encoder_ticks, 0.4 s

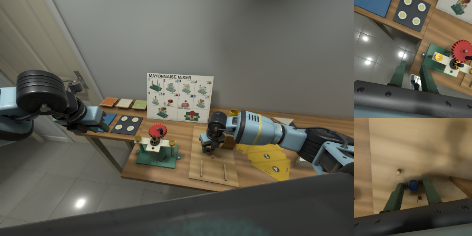R joints 68 46 -80 105 -113 84 53, 410 -227 21, 0 0 -100, 9 -100 0, 44. L joints 92 55 -73 126 -103 93 61, 418 227 252, 33 -4 -94, -12 -99 0, 32. Torso joints 514. Base. Head -8 44. Camera 97 -12 583, 71 -10 -69, -14 -99 0
2825,2572,1136,3243,764,3002,2653,44,3095,2675,1221,3479,874,3105,2745,32,514,0,0,2048,1956,2549

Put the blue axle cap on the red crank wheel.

2825,2572,1136,3243,764,3001,2653,10,3095,2675,1221,3478,873,3105,2745,32,514,0,0,2048,1957,2548
